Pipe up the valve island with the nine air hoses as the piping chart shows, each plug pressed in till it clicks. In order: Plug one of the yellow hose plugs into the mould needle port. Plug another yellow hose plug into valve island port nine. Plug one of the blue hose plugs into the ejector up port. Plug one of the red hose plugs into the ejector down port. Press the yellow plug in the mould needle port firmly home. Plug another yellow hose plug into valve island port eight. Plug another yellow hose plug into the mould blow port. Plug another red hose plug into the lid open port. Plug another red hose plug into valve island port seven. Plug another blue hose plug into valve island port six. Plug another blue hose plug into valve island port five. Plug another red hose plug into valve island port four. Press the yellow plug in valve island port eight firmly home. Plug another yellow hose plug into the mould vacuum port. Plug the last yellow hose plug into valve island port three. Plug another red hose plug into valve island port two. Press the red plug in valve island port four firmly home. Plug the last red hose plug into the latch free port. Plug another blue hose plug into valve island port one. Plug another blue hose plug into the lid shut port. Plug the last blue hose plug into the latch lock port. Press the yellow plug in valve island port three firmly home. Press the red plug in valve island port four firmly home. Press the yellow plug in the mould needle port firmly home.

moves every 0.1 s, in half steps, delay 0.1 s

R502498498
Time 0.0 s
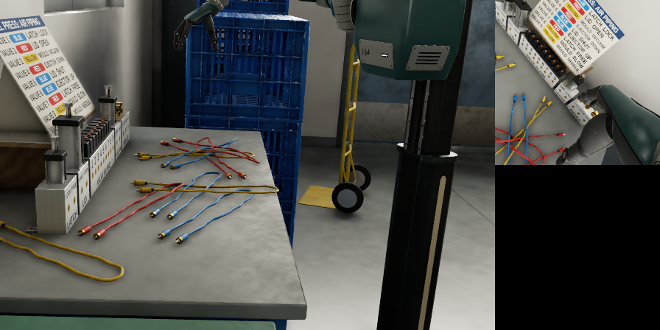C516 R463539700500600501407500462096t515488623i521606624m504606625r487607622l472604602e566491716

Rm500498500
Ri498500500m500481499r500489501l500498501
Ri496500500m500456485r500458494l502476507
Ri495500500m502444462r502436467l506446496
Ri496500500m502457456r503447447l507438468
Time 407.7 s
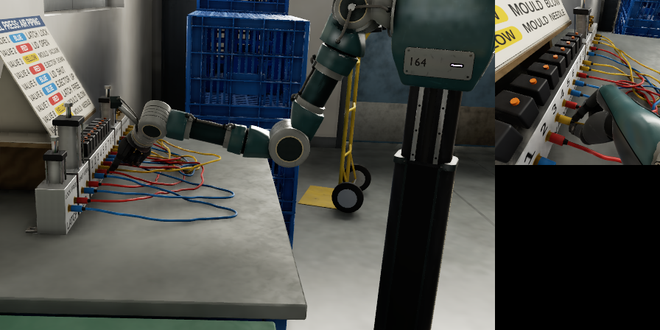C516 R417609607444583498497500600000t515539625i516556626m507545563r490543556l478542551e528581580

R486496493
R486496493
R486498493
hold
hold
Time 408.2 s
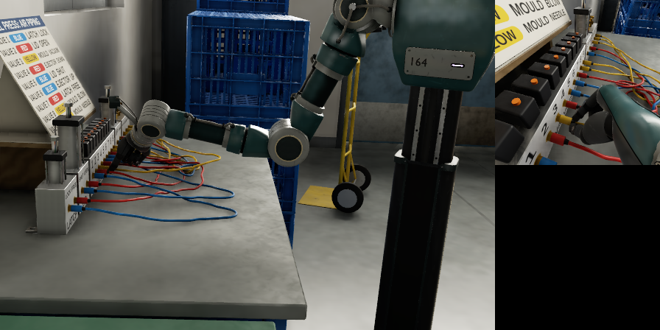C516 R417609607444583498497500600000t514539625i516556626m507545563r490543556l478542551e528581580

R486496493
R486494493
hold
R488494493
R488494493500498504500
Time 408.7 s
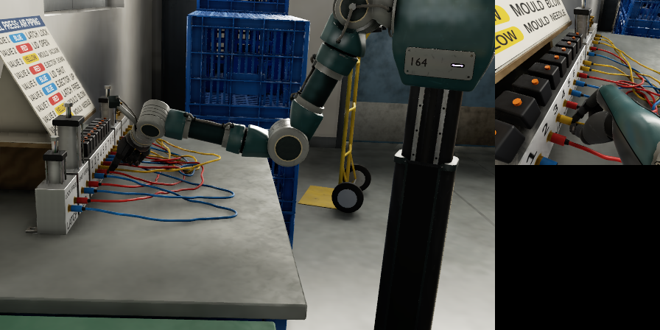C516 R417609607444583498497500600000t513540624i516557626m507545563r490543556l478542551e527581580

hold
hold
R488494493
R486494491
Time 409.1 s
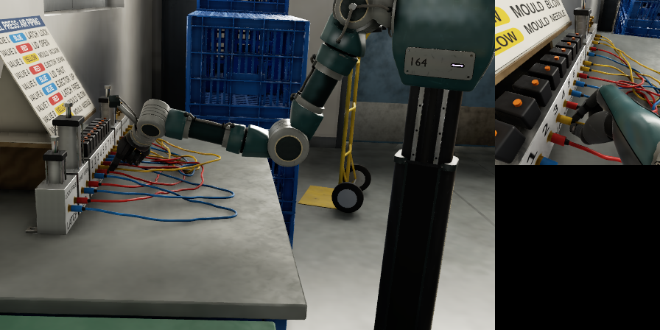C516 R417609607444583498497500600000t513540624i516557626m507545563r490543556l478542551e528581580

hold
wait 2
R492496496
R498498498
R502498500
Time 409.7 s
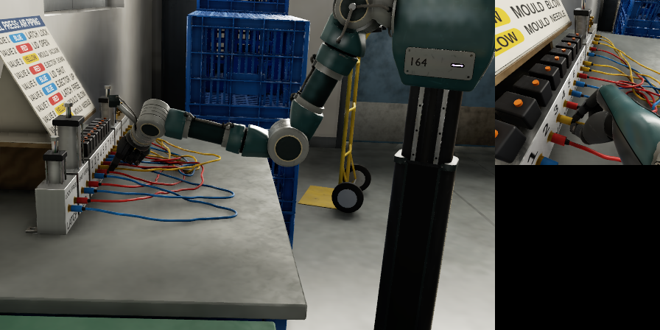C516 R416609606444583498497500600000t513541624i516557626m507545563r490543556l478542551e527581579

R506500502
R508500502
R510500502e506502510
R510498502
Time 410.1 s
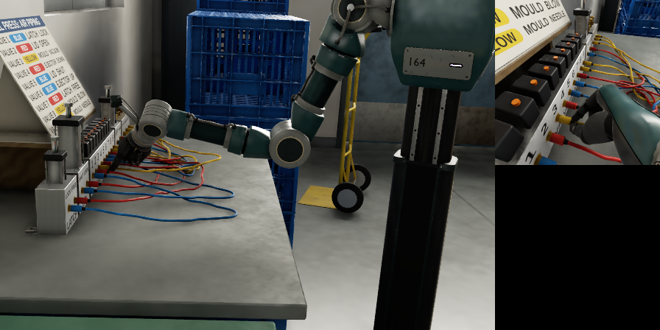C516 R417609607443582498496500600000t513540624i516557626m507545563r490543556l478542551e529581580

hold
hold
hold
R504500498
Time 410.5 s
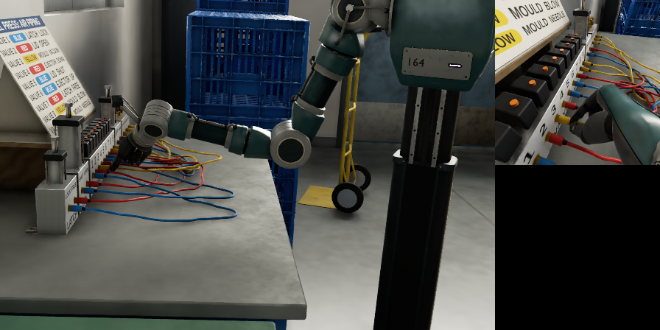C516 R417609607443582498496500600000t514541624i517556626m507545563r490543556l478542551e530582581

R500500498
R500498498
hold
hold
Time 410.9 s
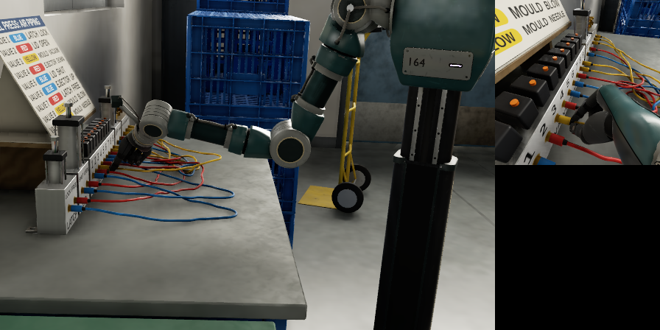C516 R417609607443582498496500600000t514541624i516557626m507545563r490543556l478542551e529581581

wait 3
R502498498
hold
hold
Rt505525488i505473487
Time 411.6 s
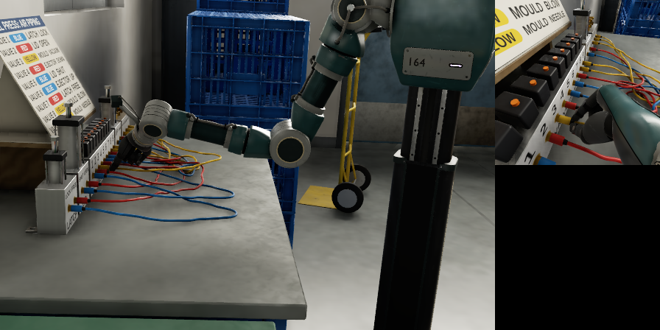C516 R417609607443582498496500600000t514541624i516557626m507545563r490543556l478542551e529581581

Rt503512495i502486494m500500503r500499502l501498502
R502498500t502497499i500500498m500497507r500498507l501498505
Rt502491500i500505499m500499506r500498509l501498508
Rt502490501i499506500l500499506
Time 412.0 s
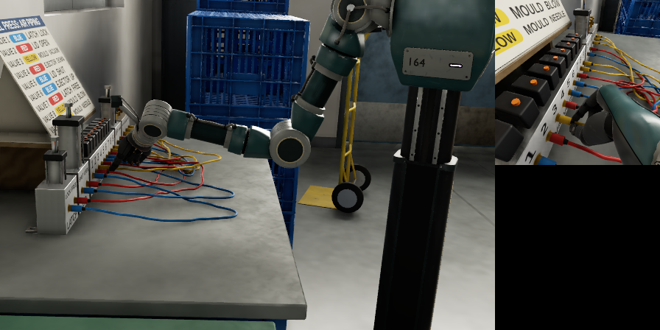C516 R417609606443582498496500600000t514539624i516558625m507543568r490541560l479540554e529581581

Rt501492501m500500502r500500504
R504498500t500497500m500500502l500500502
Rt500501500i500501500
Rt500501500i500499500m499500502
R504498502i500499500m499500502
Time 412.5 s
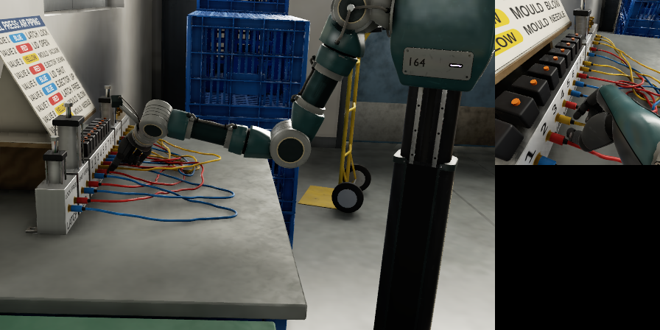C516 R417609606443582498496500600008t515530624i515563626m507543571r490540566l479539559e529581581

R508498502m500500502
R510498502m500500502
R510492502
R510482502
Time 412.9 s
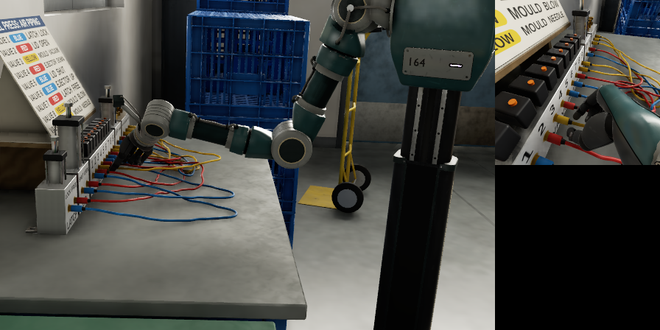C516 R418608607443582498496500600007t515531625i515562626m506543573r490541566l479539560e530582581

R514464501
R518446501
R518448501
R510470502
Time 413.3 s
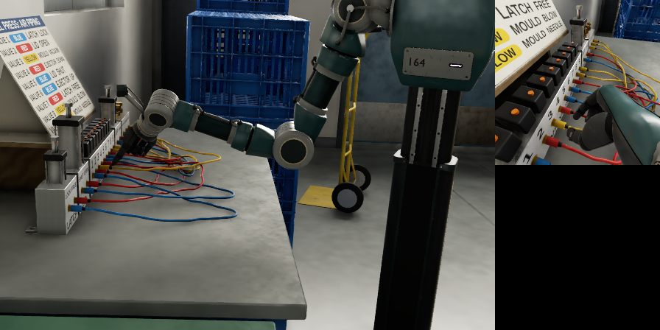C516 R421601607443582498496500600007t515531625i515562626m506543574r490541566l479539560e531582581

R504492500
hold
hold
R500500508
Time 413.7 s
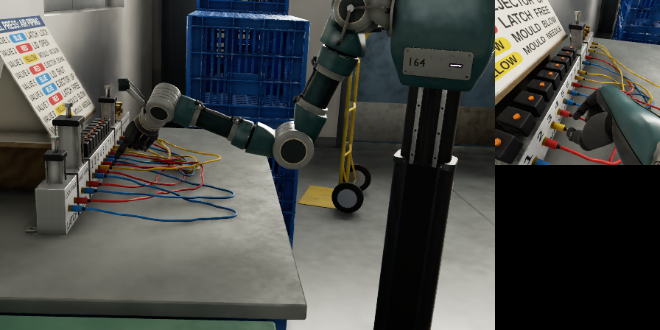C516 R421599607443582498496500600007t515531625i515562626m506543574r490541566l479539560e531582581

R497504518
R495508530
R494514534e491492524
R492520534
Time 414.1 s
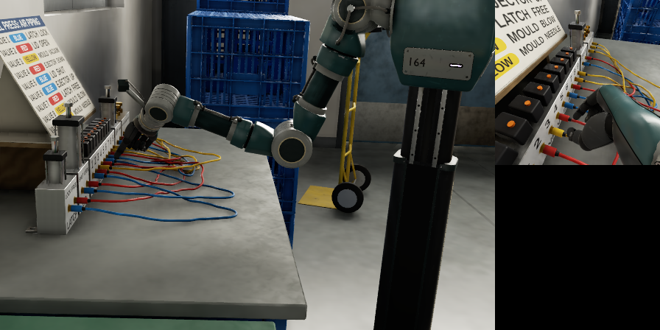C516 R420600611443582498496500600007t515531625i515562626m506543574r490541566l479539560e531582582

R493524526500500500500
R493528514
R494528504
R494526500
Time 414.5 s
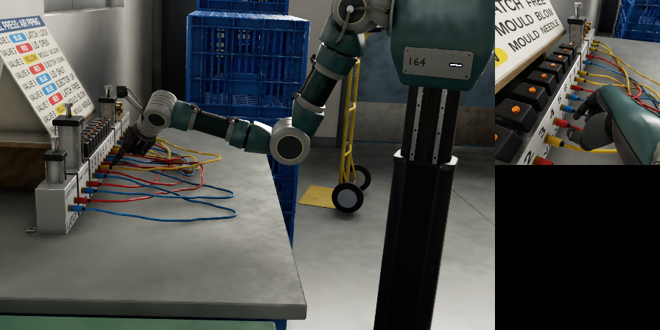C516 R418605615443582498496500600007t515531625i515562626m506543574r490541566l479539560e530581585

R494518498
R496508498
R500502500
hold
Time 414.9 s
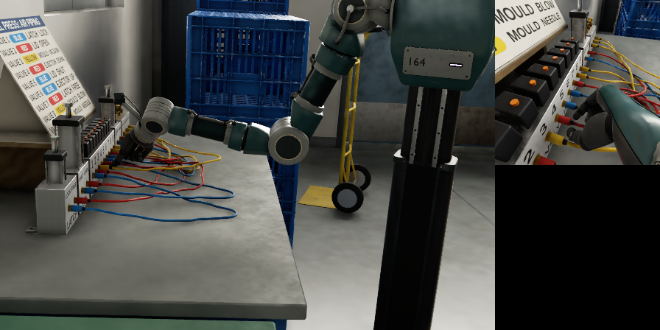C516 R417609615443582498496500600007t515531625i515562626m506543574r490541566l479539560e529580585

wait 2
Rt500503500i501497500
Rt500505500i501495500
Rt500505500i501494500
Rt499505500i500494500
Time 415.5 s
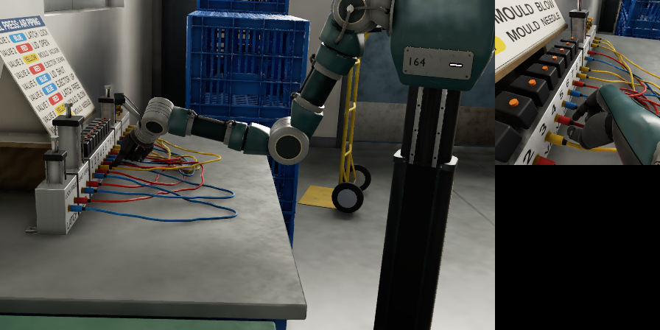C516 R417609615443582498496500600002t515534625i516559626m506543574r490541566l479539560e529580585

Rt499505500i500494500
Rt500503500i501494500
Rt500507498i501492498l500500499
Rt502518494i503481493m500500497r500500498l500500498
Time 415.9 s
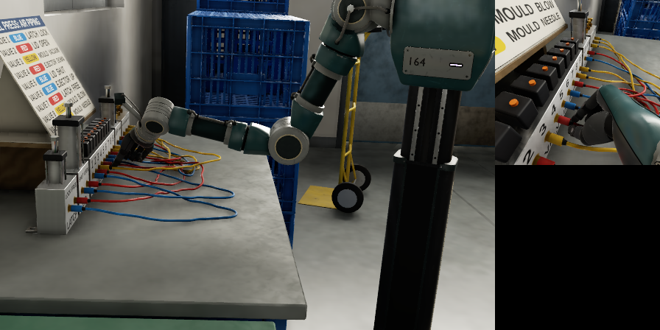C516 R417609615443582498496500600000t515536625i516555627m506543574r490541566l479539560e529580585

Rt503528489i505474488r500500497l501500497
Rt503531487i505472486m500500497
Rt504532486i506472486m500500497r500500497l501501497
Rm500500497r500500497
